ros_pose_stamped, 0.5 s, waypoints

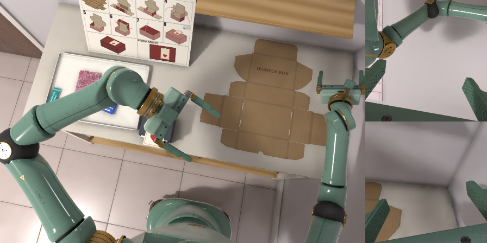R 736 -400 971, 91 -15 -39, 2 -92 40, 110. L 391 45 1258, -32 -90 -31, 90 -39 19, 110. Base. Camera 273 60 1923, 21 5 -98, 18 -98 -1
right_pose: {position: {x: 0.7361, y: -0.3996, z: 0.9715}, orientation: {x: 0.824, y: 0.118, z: 0.528, w: 0.167}}
right_gripper: {position: 0.1100}
left_pose: {position: {x: 0.3914, y: 0.0446, z: 1.2577}, orientation: {x: 0.705, y: 0.397, z: -0.444, w: 0.385}}
left_gripper: {position: 0.1100}
base: {forward: 0.0000, left: 0.0000, turn_left: 0.000}

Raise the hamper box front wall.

right_pose: {position: {x: 0.7360, y: -0.3996, z: 0.9712}, orientation: {x: 0.823, y: 0.118, z: 0.529, w: 0.167}}
left_pose: {position: {x: 0.5321, y: 0.0493, z: 1.2454}, orientation: {x: 0.105, y: 0.633, z: -0.702, w: 0.308}}
